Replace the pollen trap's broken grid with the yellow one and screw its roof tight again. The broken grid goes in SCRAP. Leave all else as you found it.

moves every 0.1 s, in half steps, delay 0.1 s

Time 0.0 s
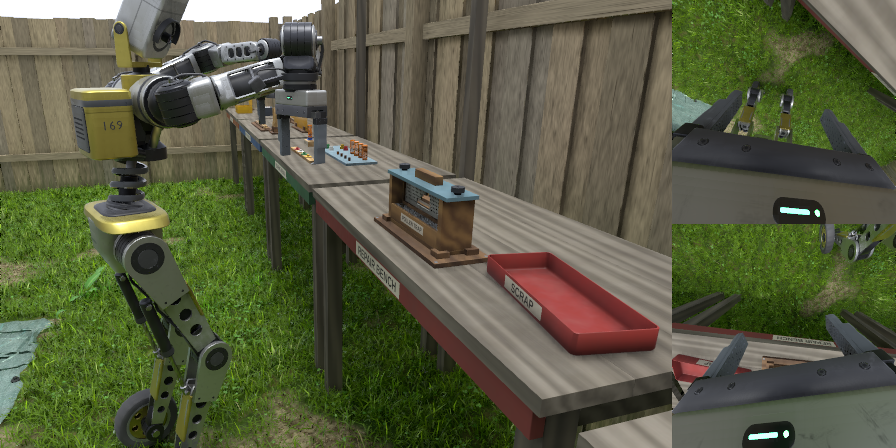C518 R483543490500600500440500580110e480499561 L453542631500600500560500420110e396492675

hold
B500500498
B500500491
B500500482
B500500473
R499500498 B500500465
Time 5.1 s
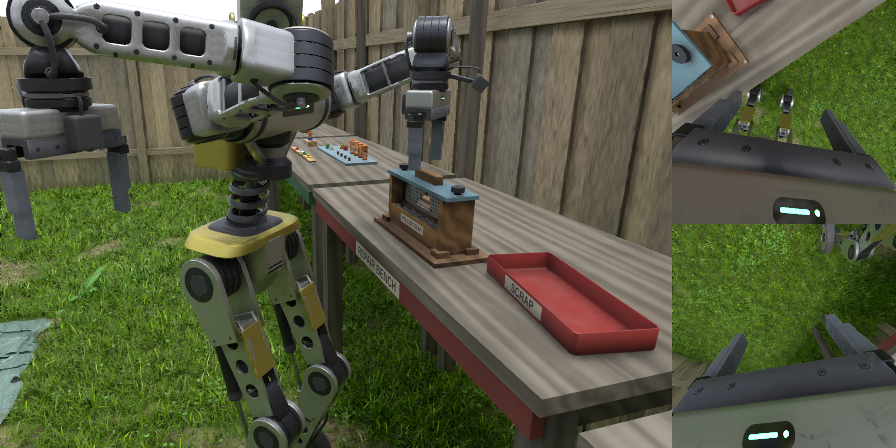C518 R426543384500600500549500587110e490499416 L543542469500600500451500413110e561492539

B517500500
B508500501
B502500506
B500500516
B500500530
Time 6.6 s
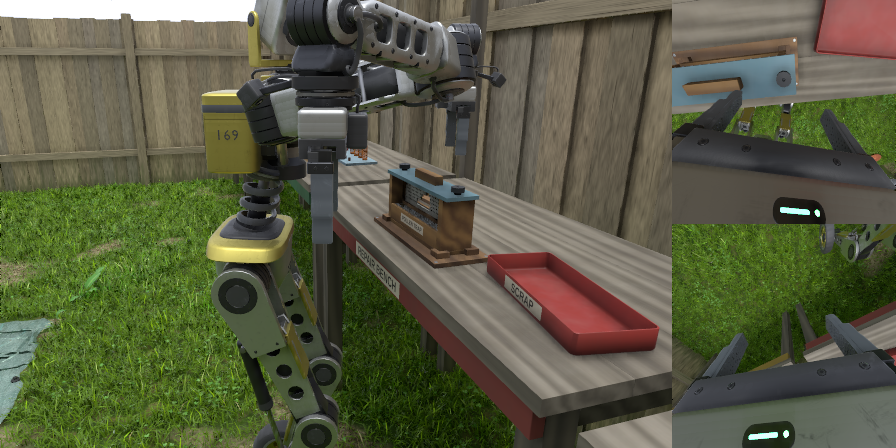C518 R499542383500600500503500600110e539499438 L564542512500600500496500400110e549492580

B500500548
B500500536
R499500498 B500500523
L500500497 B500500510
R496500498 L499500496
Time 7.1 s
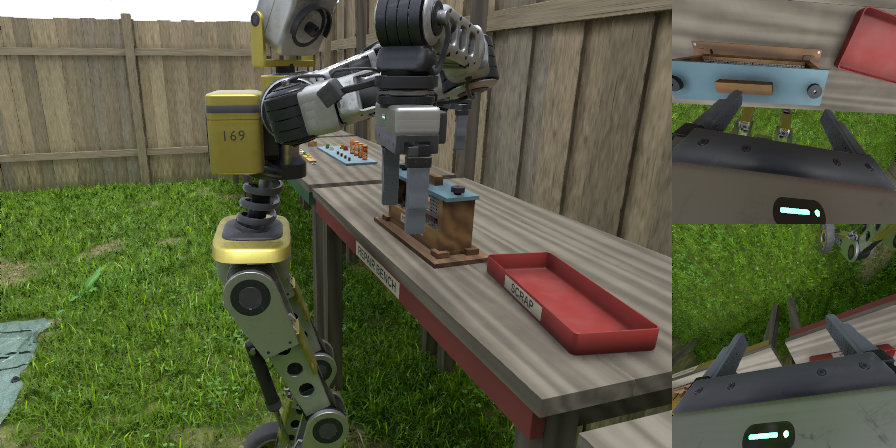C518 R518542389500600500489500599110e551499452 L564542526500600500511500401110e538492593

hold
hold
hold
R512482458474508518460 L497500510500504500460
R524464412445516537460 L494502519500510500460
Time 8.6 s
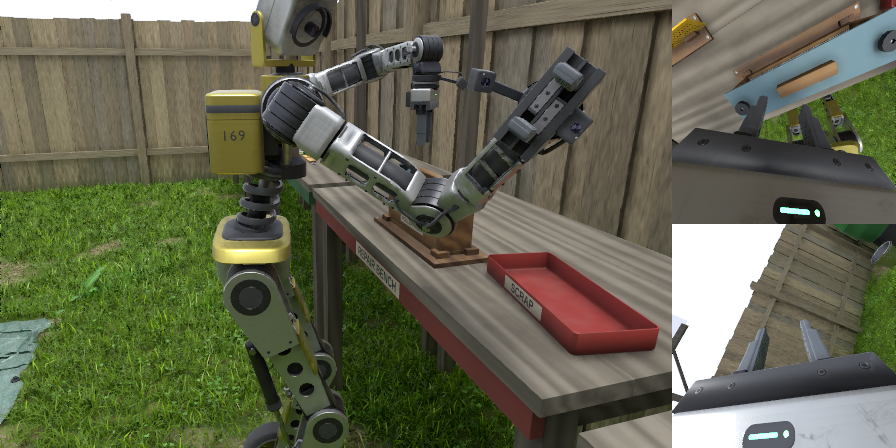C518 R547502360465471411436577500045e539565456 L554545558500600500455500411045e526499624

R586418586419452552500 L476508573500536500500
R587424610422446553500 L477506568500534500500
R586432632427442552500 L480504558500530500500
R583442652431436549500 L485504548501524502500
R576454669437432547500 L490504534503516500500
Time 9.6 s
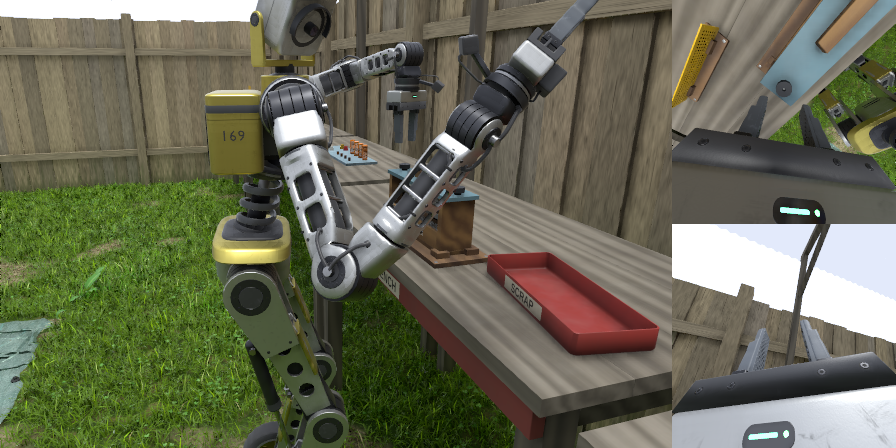C518 R586480440569433528498460408045e503573421 L547547578500600500428500431045e512505639

R515522695449420539500e556424455 Le497492500
R504534686448420537500e574420472
R493548669443422538500e584414487
R482562655438426537500e592414506
R474574636432434536500e594414522
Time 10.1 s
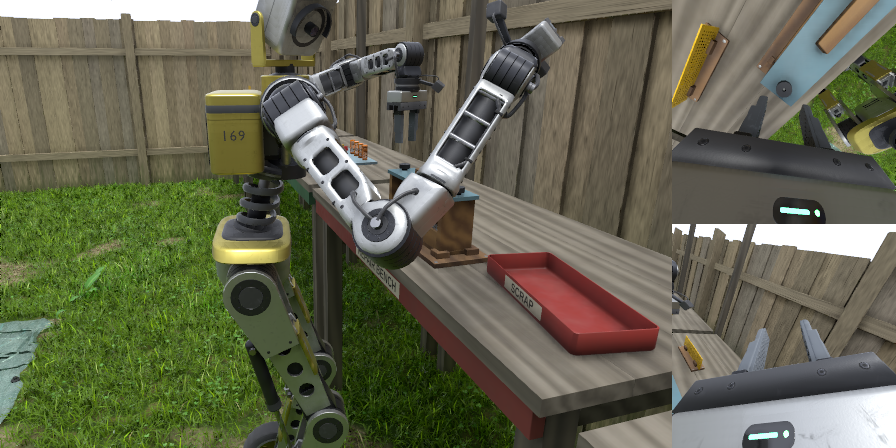C518 R588492487540486591569439460045e522553416 L547547578500600500428500431045e511504639

R467582619424442534500e594416539
R462592595415452533500e585416548
R460600575409464528500
R458608552404482524500
R457610533402496521500
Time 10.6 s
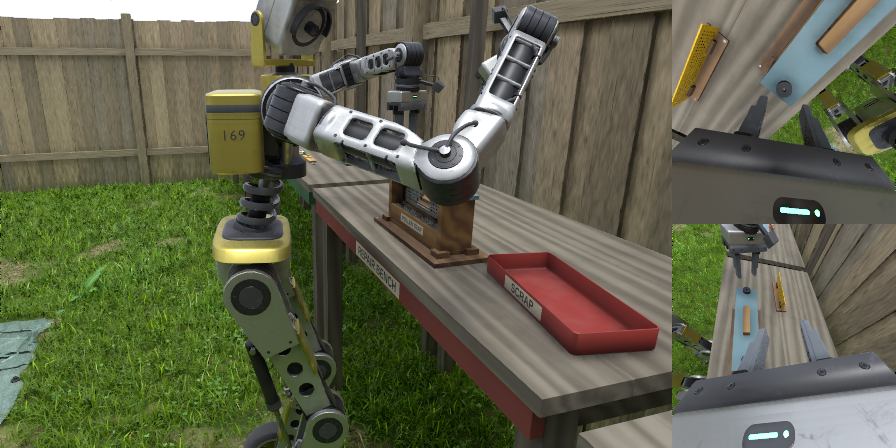C518 R578517511498562578587463531045e543532428 L547547578500600500428500431045e511504639

R459610514401512516500
R460606502404526509500
R459600490410538505500e524438547 Le498500501
R461588483422542501500e515424538
R477554485453528499500e507448524
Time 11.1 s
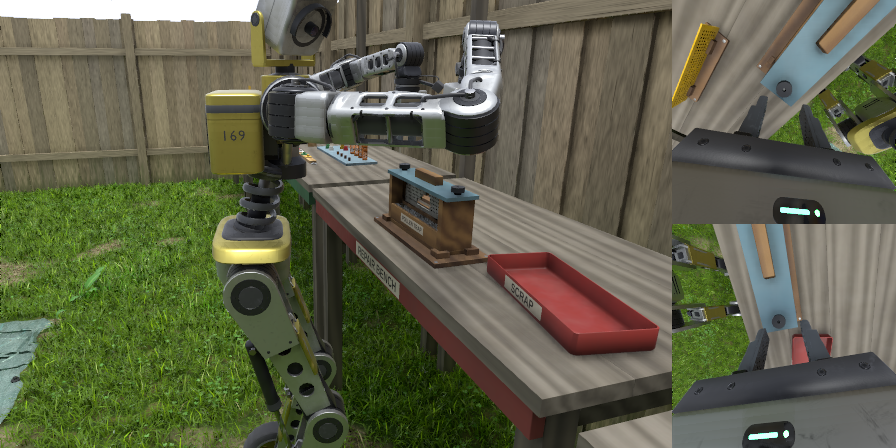C518 R567544511500600507597498524045e551515442 L547547578500600500428500431045e511504639

Re503482510
R499504498
hold
hold
R500500500
hold
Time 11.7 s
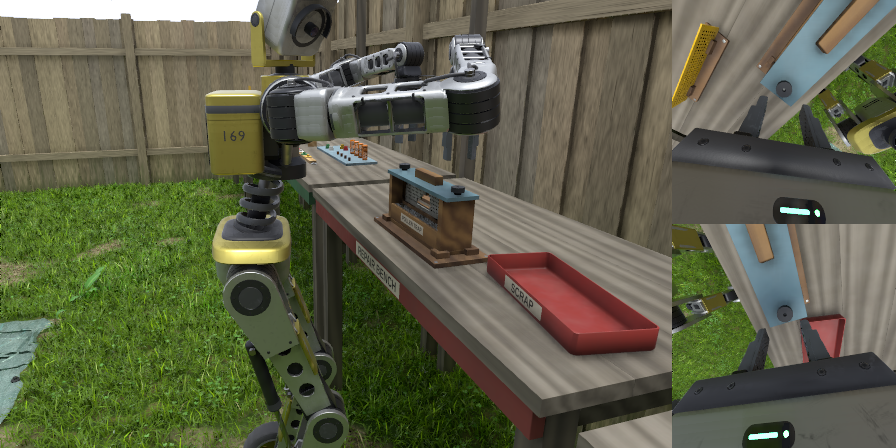C518 R566547510500600500598500519045e551513443 L547547578500600500428500431045e511504639

hold
hold
R500518500500502500500e497496492 L500518500
R501540502500504500500e496492491 L500538500500498500500
R503562500500504500500e495492489 L500562500
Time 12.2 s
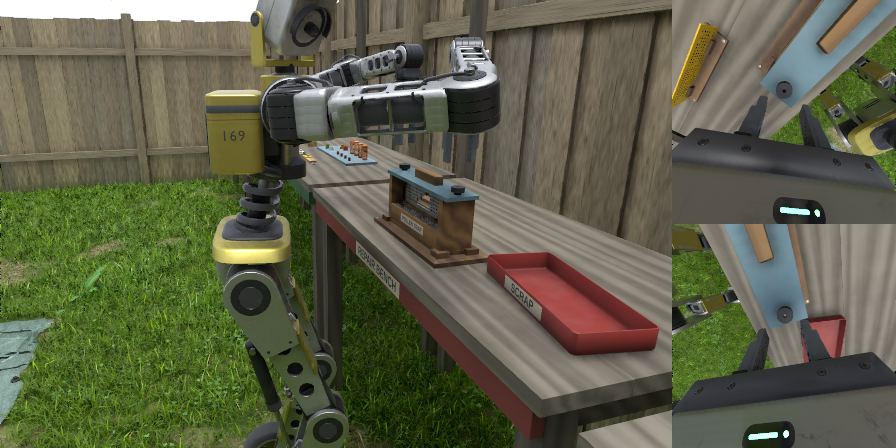C518 R566551510500600500598500518045e551512442 L547551578500600500428500430045e511506640

R503574500500504500500e496510488 L500576500500498500500
R502566499e499520496 L500568500
R500548500 L500546500
R499524498 L500524500
R499508498500500500460 L500508500500500500460
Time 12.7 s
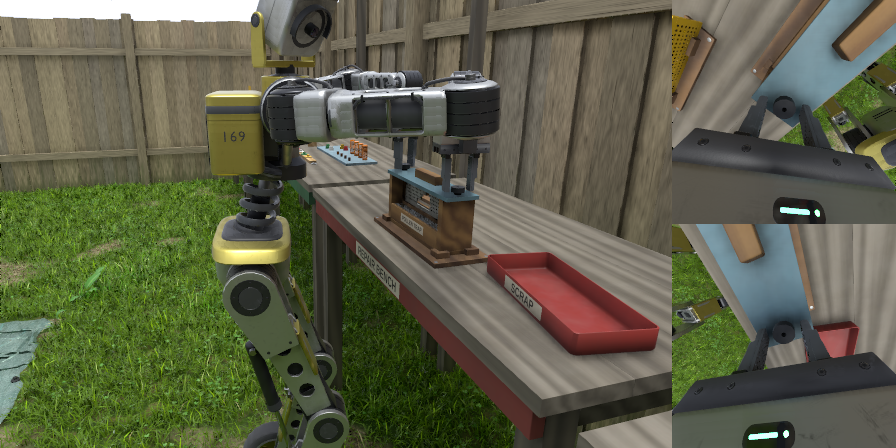C518 R567565510500600500599500516045e550515440 L547565578500600500429500430045e511512640

R500500500500500500460 L500500500500500500460
R501500502500500500464 L500498500500500500460
hold
R501500502500492500500 L500498500500492500500
R500500500500452500500 L500498500500450500500
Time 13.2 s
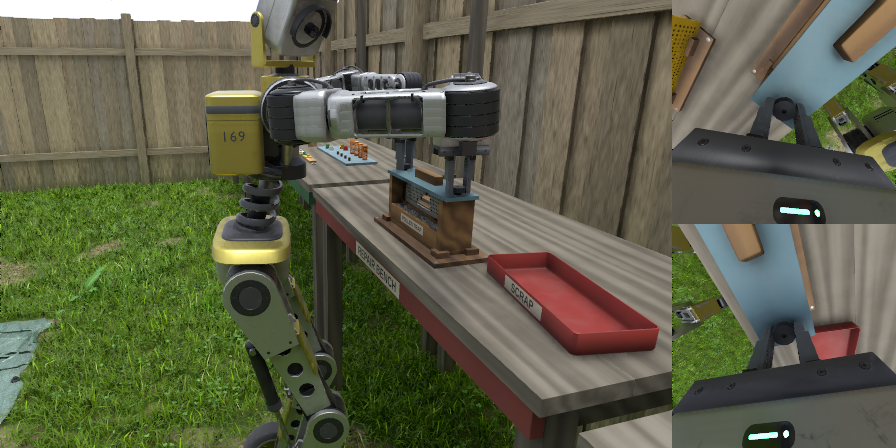C518 R567565510500600500598500518029e550516440 L547565578500600500430500429029e511512640

R498500501500406500500 L500498500500406500500
R498500501500384500500 L500498500502384499500
R498500501500380500500e500500500 L500498500502380499500e500490500
R500500500500380500500 L500498500500380500500
R500500500500380500500 L501498502500380500500
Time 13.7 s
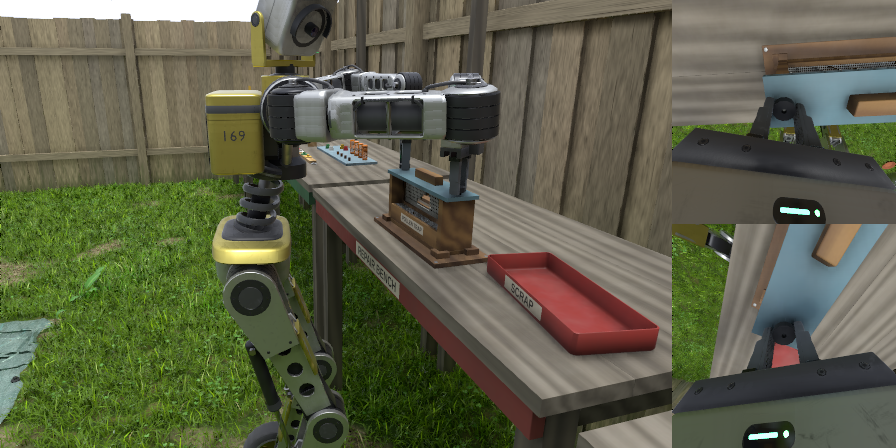C518 R567565510500600500550500587029e550517440 L547565578500600500510500400029e511511640

R500500500500380500500 L501498502500380500500
R500500500500380500500e500500500 L500498500500380500500e499488498
R500500500500380500500 L500498500500380500500
R500500500500380500500 L500498500500380500500
R500500500500380500500 L500498500500380500500
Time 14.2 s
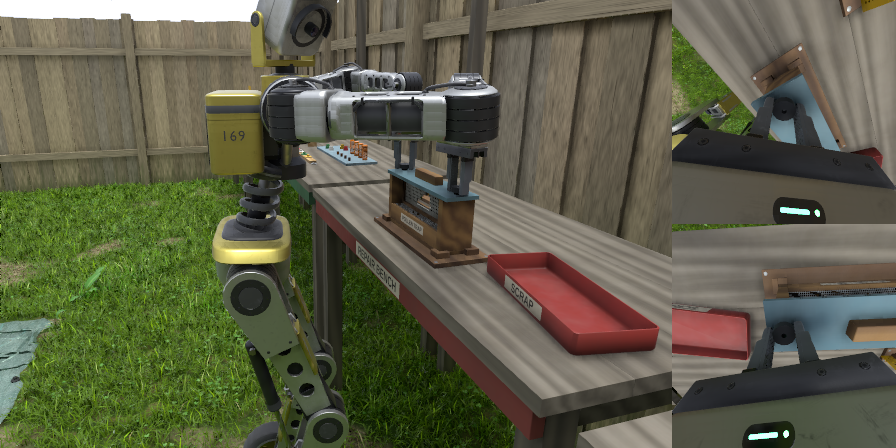C518 R567565510500600500446500584029e550517440 L548565578500600500593500462029e511509640

R500500500500378500500e500500500 L498498501500378500500
R500500500500378500500 L498498501500378500500
R500500500500380500500 L498498501500380500500e499488498
R500500500500380500500 L501498502500380500500
R500500500500380500500 L500498500500380500500
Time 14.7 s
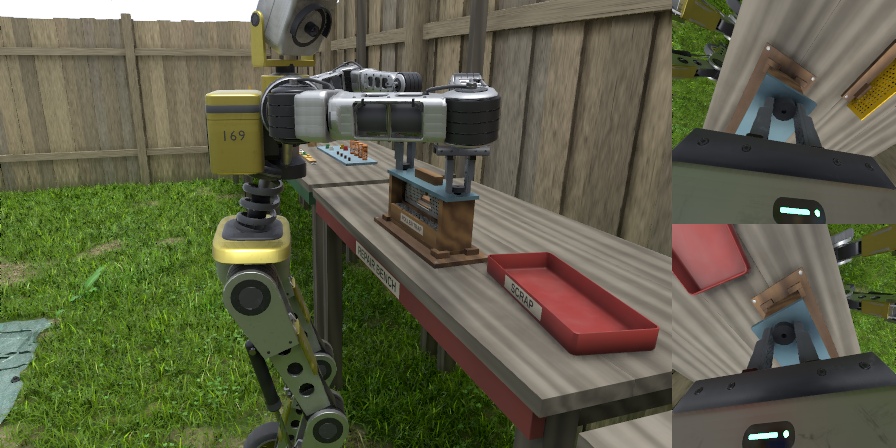C518 R567565510500600500400500491029e550518440 L548565578500600500576500565029e511508640

R500500500500380500500 L500498500500380500500
R499500498500380500500e499498498 L500498500500380500500e499488498
R500500500500380500500 L500498500500380500500
R500500500500380500500 L500498500500380500500
R500500500500380500500 L500498500500380500500
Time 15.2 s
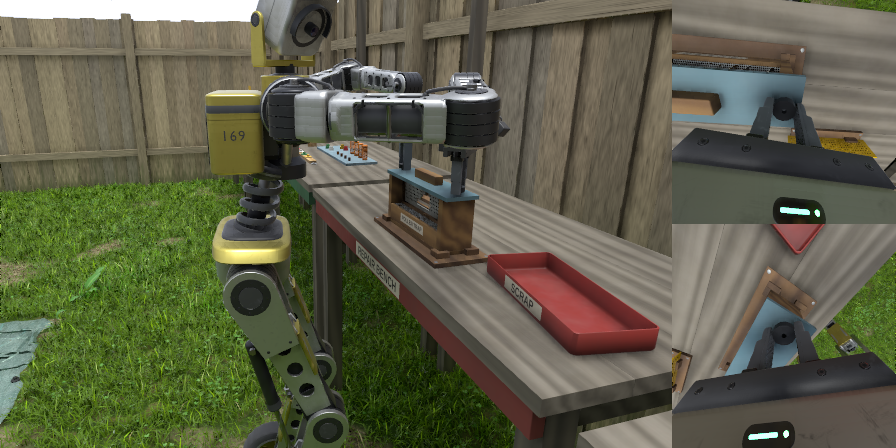C518 R567565510500600500473500404029e551519440 L548565578500600500466500594029e511506640

R500500500500380500500e499498498 L500498500500380500500e499488498
R500500500500380500500 L500498500500380500500
R500500500500380500500 L500498500500380500500
R500500500500378500500 L499498498500380500500
R500500500500386500500 L500498497500386500500
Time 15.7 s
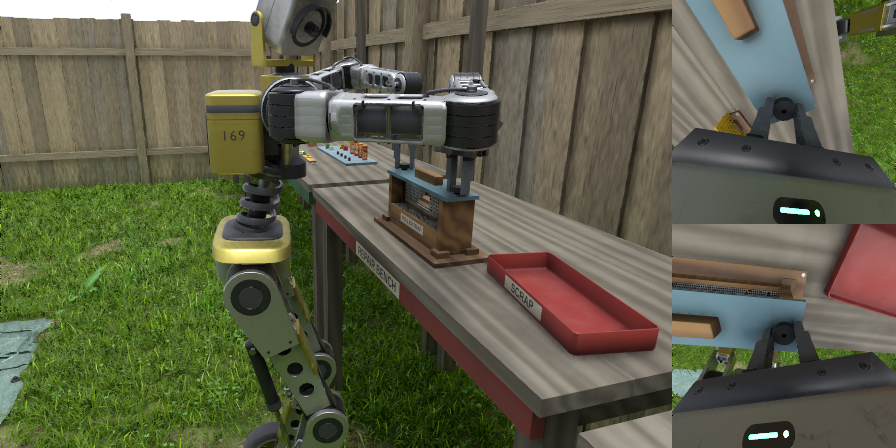C518 R567565510500600500573500432029e551520440 L547565578500600500401500513029e511505640

R500500500500428500500 L502498499500428500500e499490498
Re500494497 L502498499500472500500
R500500500500496500500
hold
R500500500500508500511 L499498498500510500511
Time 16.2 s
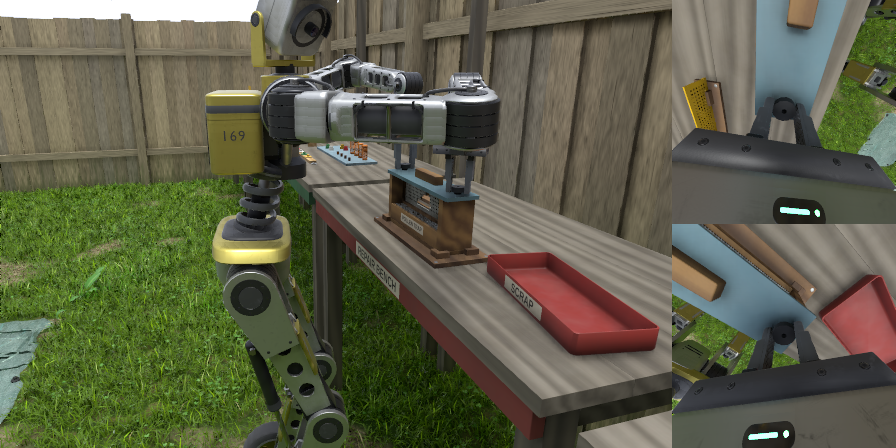C518 R567565510500600500591500458029e551519440 L548565578500600500402500481029e511503639

R500500500500550500500 L499498498500550500500
R500500500500594500500 L499498498500596500500
R500500500500618500500 L500498500500618500500
R499500498500622500500e499494498 L500500500500622500500e500506503
R500500500500624500500 L500502500500624500500
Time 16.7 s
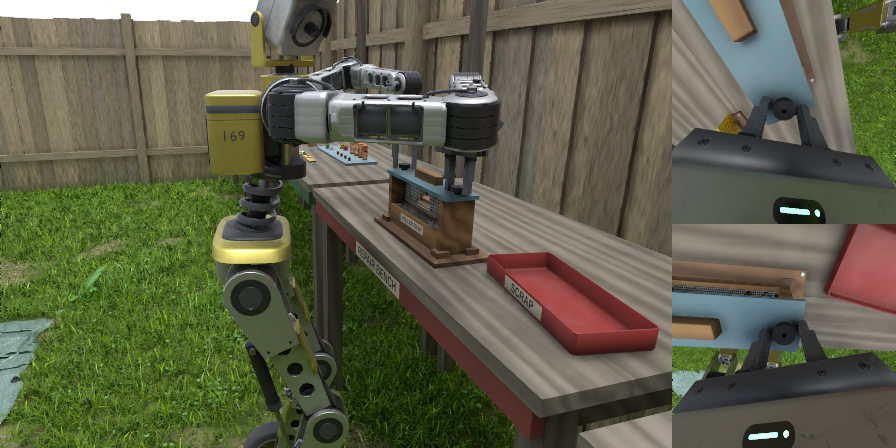C518 R567565510500600500534500406040e551519440 L547565578500600500418500557040e511505640

R500498500500624500500 L500500500500624500500
R500500500500624500500 L500500500500624500500e500504500
R500500500500622500500 L500500500500622500500
R500500500500622500500e500494500 L500500500500622500500
R500500500500624500500 L498500501500624500500
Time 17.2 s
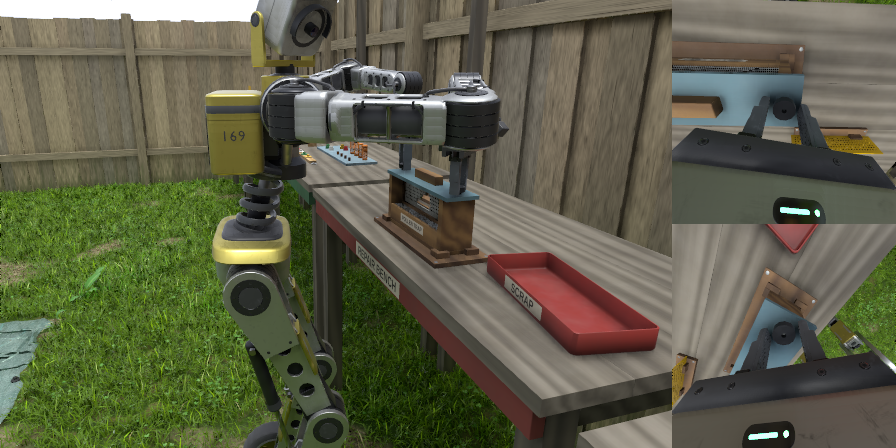C518 R567565510500600500439500421040e550519440 L548565578500600500504500600040e511506640

R500500500500624500500 L500500500500624500500
R500502500500622500500e500496500 L500502500500622500500e500508500
R500500500500622500500 L503500500500622500500
R500498500500624500500 L500500500500624500500
R500498500500624500500 L500500500500624500500
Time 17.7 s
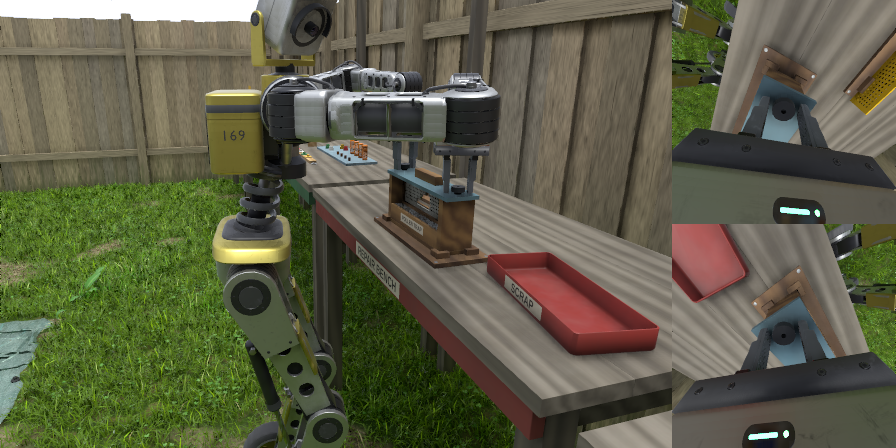C518 R567565510500600500405500532040e550518440 L548565578500600500596500529040e511509640

R500500500500624500500e500494500 L500500500500624500500e500504500
R500502500501622502500 L500500500500622500500
R500500500501622502500 L500500500500622500500
R500500500500624500500 L500500500500624500500
R500500500500624500500e500492500 L500500500501624502500e500500503
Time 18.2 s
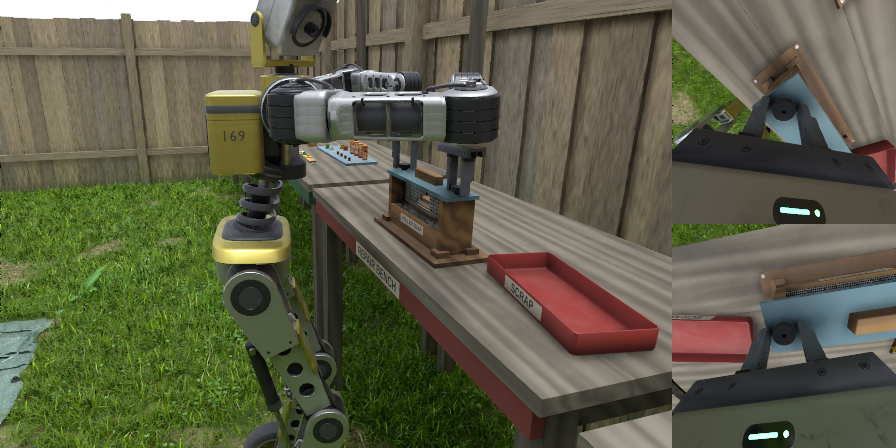C518 R567565510500600500476500597040e550517440 L548565578500600500575500434040e511510640

R500500500500622500500 L498500501500622500500
R500500500500614500500 L500500500500614500500
R500500500500574500500 L500500500500574500500
R500500500500528500460 L500500500500528500460
L500500500
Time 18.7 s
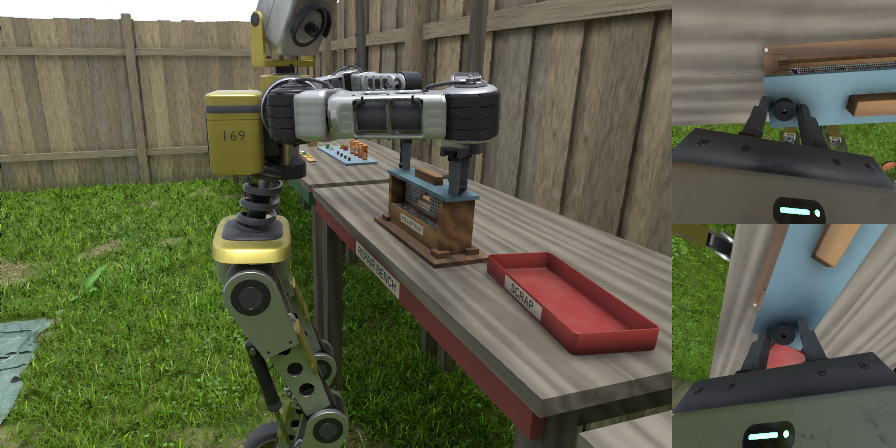C518 R567565510500600500560500580040e550517440 L548565578500600500497500400040e511511640

hold
hold
R500500500500492500500 L500500500500492500500
R500500500500450500500 L500500500500450500500
R500500500500404500500e500498500 L500500500500406500500e500490497
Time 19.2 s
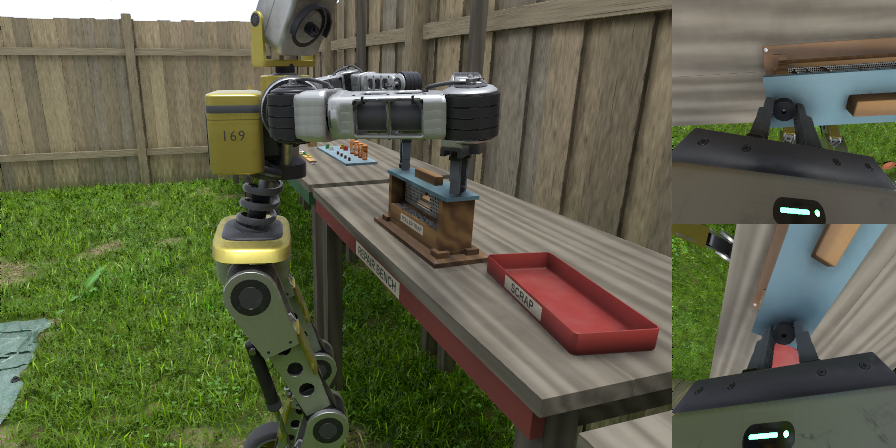C518 R567565510500600500549500587028e550517440 L547565578500600500511500401029e511511641

R500500500500382500500 L500500500500382500500
R500500500500378500500 L500500500500378500500
R499500498500378500500 L500500500500376500500
R499500498500376500500e500500500 L500500500500376500500e500492497
R500500500500376500500 L500500500500376500500
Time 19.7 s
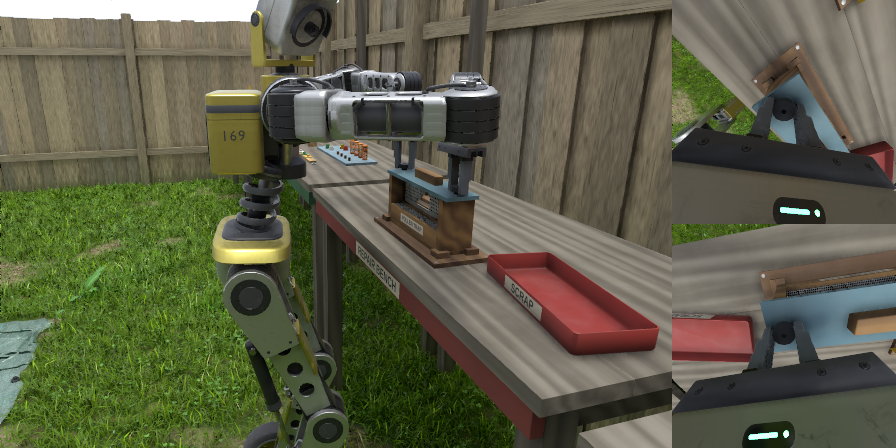C518 R567565510500600500444500583028e550517440 L547565578500600500594500465029e511510640

R500500500500376500500 L500500500500378500500
R500500500500378500500 L500500500500378500500e498492501
R500500500500378500500 L500500500500376500500
R500500500500376500500 L500500500500376500500
R500500500500376500500e500500500 L502500499500376500500
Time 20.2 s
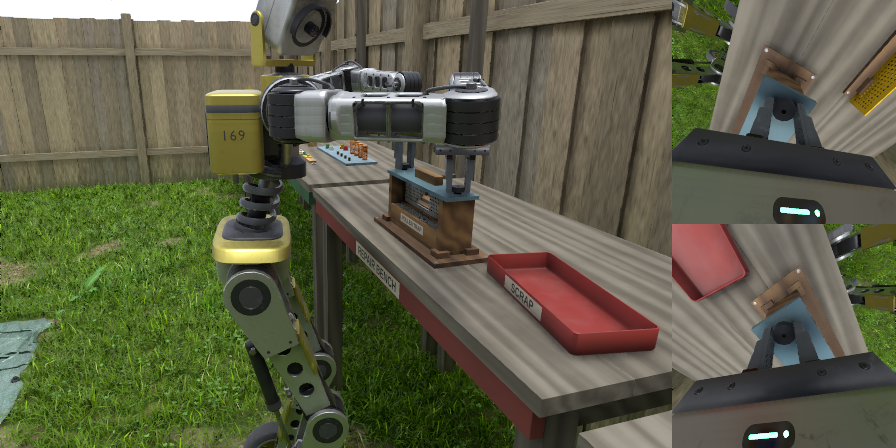C518 R567565510500600500400500497028e551518440 L547565578500600500580500560029e511508640

R500500500500376500500 L502500499500376500500
R500500500500376500500 L502500499500376500500e499486498
R500500500500376500500 L500500500500378500500
R500500500500378500500e500498500 L500500500500378500500
R500500500500378500500 L500500500500376500500
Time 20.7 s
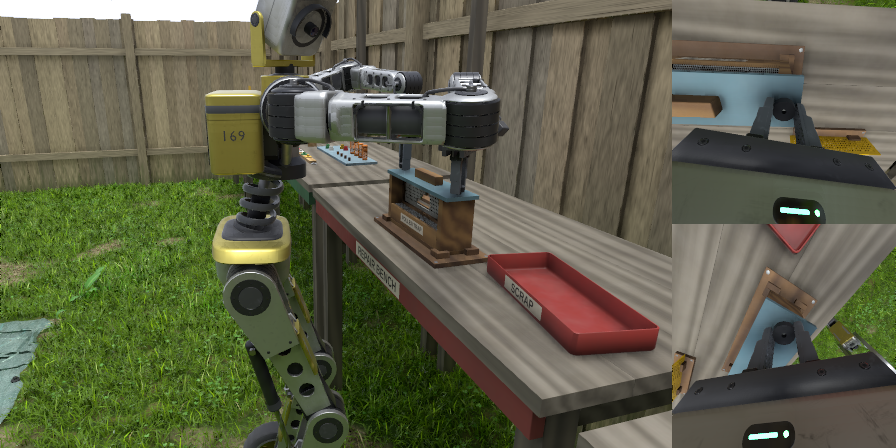C518 R567565510500600500470500405028e551519440 L547565578500600500470500595029e511506640

R500500500500376500500 L500500500500376500500
R500500500500376500500 L500500500500376500500
R500500500500376500500e500500500 L500500500500376500500e497490500
R500500500500376500500 L501500502500378500500
R500500500500386500500 L500500500500386500500
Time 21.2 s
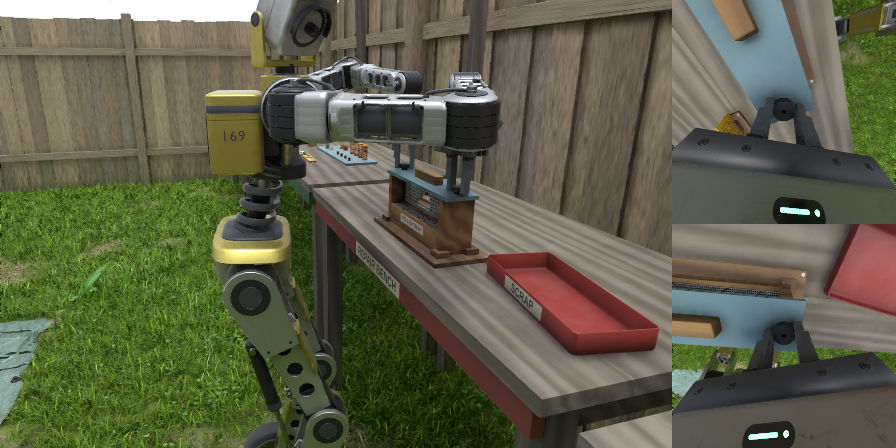C518 R567565510500600500573500431028e551519440 L547565578500600500401500514029e511504640

R500500500500428500500 L500500500500426500500
R500500500500472500500
hold
L500500500500500500500
R500500500500508500512 L500500500500508500511
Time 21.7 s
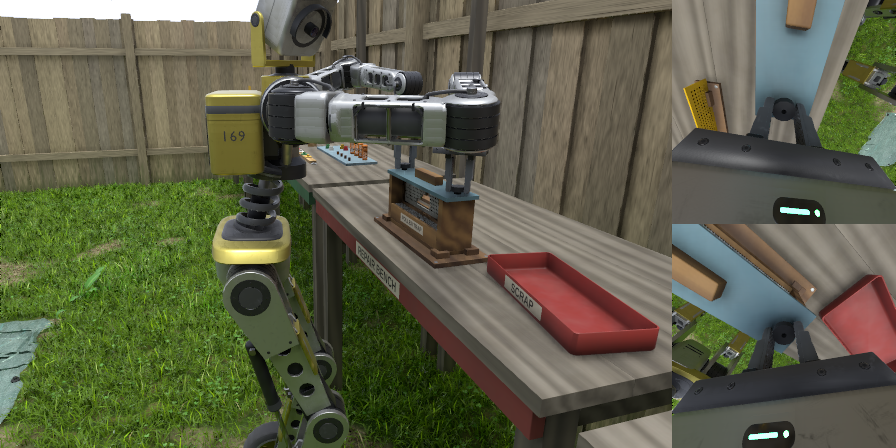C518 R567565510500600500591500458028e551520440 L547565578500600500402500482029e511504640

R500500500500550500500 L500500500500550500500
R500500500500594500500e500492500 L500500500500594500500e502500499
R500500500500618500500 L500500500500618500500
R500500500500622500500 L500500500500622500500
R500500500500624500500 L500500500500624500500
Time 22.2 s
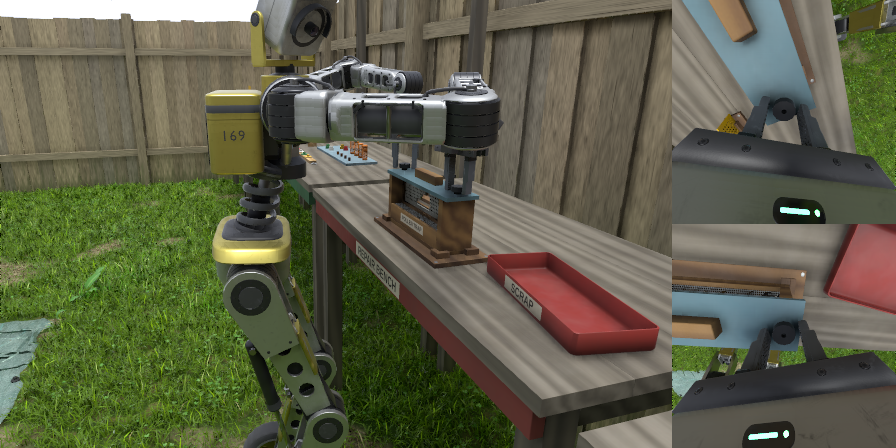C518 R567565510500600500545500410040e550519440 L547564578500600500412500547040e511504640

R500500500500624500500e500494500 L501500502499624498500e498504501
R500500500500624500500 L500500500500622500500
R500500500500622500500 L500500500500622500500
R500500500500622500500 L500500500500624500500
R500500500500624500500e500494500 L500500500500624500500e500502500
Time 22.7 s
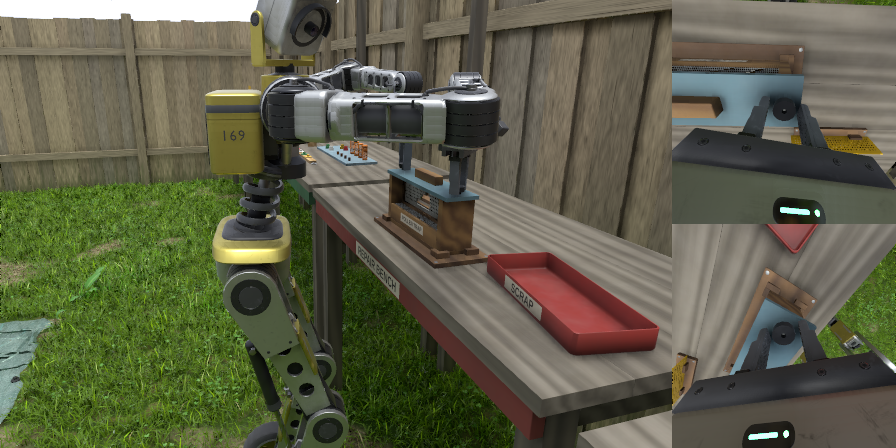C518 R567565510500600500439500421040e550519440 L548565578500600500504500600040e511507640

R500500500500624500500 L500500500500622500500
R500500500500624500500 L500500500500622500500
R500500500500622500500 L500500500500624500500
R500500500500622500500e500494500 L500500500500624500500e498504504
R500500500500624500500 L500500500500622500500
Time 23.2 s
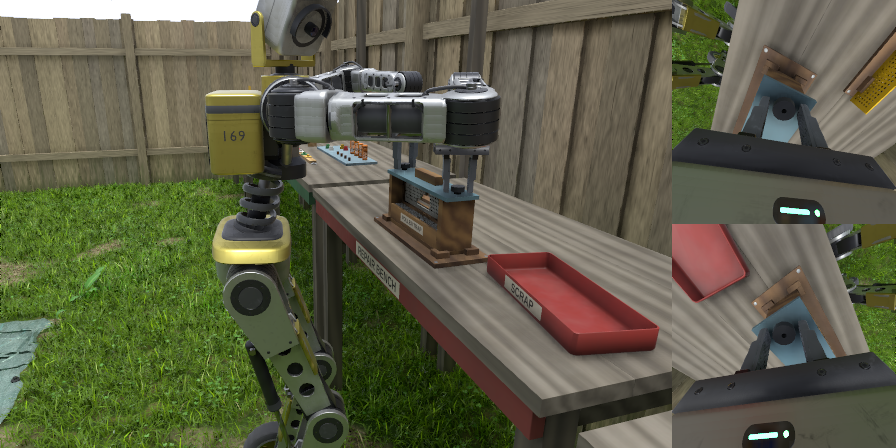C518 R567565510500600500405500532040e550518440 L547565578500600500596500529040e511509640

R500500500500624500500 L500500500500622500500
R500500500501622502500 L500502500500624500500
R500500500500622500500e499494498 L501500502500624500500e500502500
R500500500500624500500 L500500500500622500500
R500500500500624500500 L500500500500622500500
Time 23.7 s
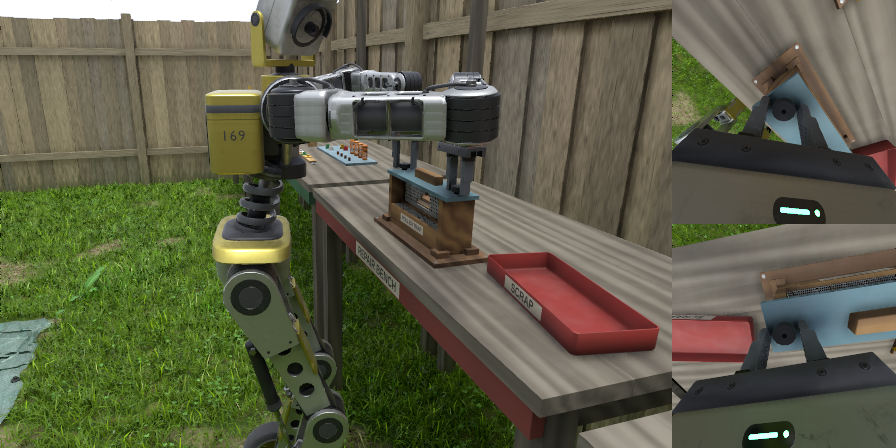C518 R567565510500600500488500599040e550517440 L548564578501600500568500426040e511510640

R500500500500624500500e499492498 L500500500501624502500
R500500500500614500500 L500500500501616502500e503502498
R500500500500572500500 L500500500500574500500
R500500500500528500460 L500500500500528500460
R500500500 L500500500500504500500
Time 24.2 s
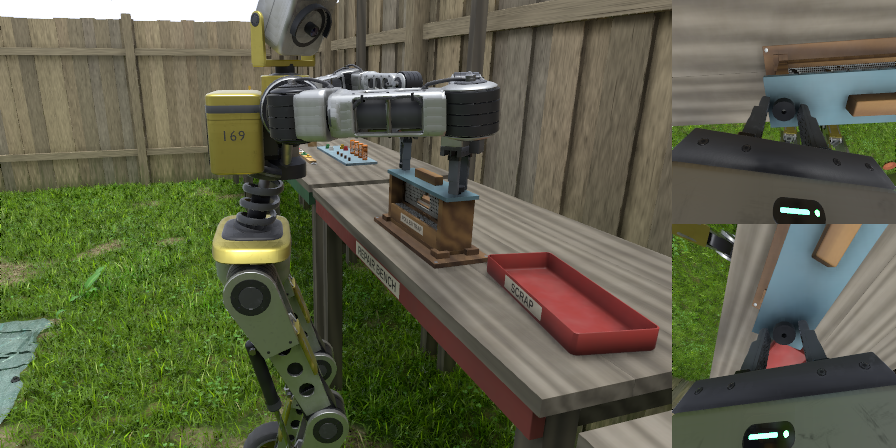C518 R567565510500600500560500580040e550515440 L548565578500600500497500400040e512511640

hold
hold
R500500500500492500500 L500500500500492500500
R500500500500450500500 L500500500500450500500
R500500500500404500500 L500500500500404500500
